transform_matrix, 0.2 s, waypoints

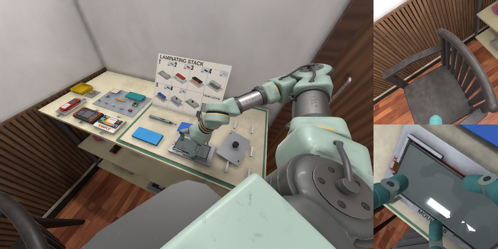R 388 -262 52, 32 20 -92, -78 -50 -38, 68, tips 0 -42 147, 36 21 147, -37 21 147. L 353 488 335, 79 20 -58, 35 -92 16, 142, tips 0 82 147, 71 -41 147, -71 -41 147. Base. Head -33 47. Camera 92 -45 575, 57 -38 -73, -55 -83 0
right matrix: 0.539 -0.778 0.323 0.388 -0.842 -0.499 0.203 -0.262 0.003 -0.382 -0.924 0.052; gripper: 0.068; thumb: 0.000 -0.042 0.147; index: 0.036 0.021 0.147; middle: -0.037 0.021 0.147
left matrix: 0.499 0.352 0.792 0.353 0.332 -0.922 0.200 0.488 0.800 0.163 -0.577 0.335; gripper: 0.142; thumb: 0.000 0.082 0.147; index: 0.071 -0.041 0.147; middle: -0.071 -0.041 0.147
base: 0.000 0.000 0.000
head: -0.584 0.816

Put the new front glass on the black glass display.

right matrix: 0.538 -0.778 0.323 0.388 -0.843 -0.499 0.203 -0.262 0.003 -0.382 -0.924 0.051; gripper: 0.052; index: 0.031 0.020 0.146; middle: -0.032 0.020 0.146
left matrix: 0.498 0.352 0.793 0.353 0.333 -0.922 0.200 0.488 0.801 0.164 -0.576 0.335
